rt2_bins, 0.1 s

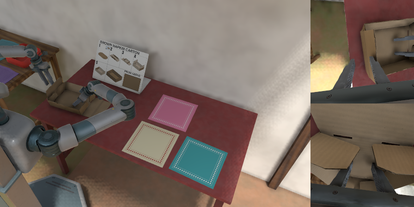R 580 -25 820, 1 65 -76, -100 1 0, 56. L 583 179 917, 0 -26 -97, -1 -97 26, 44. Base. Camera -519 -985 2158, 67 23 -70, 34 -94 2

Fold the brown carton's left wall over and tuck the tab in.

0 128 128 128 128 128 128 142 128 123 127 128 128 128 167 128 128 128
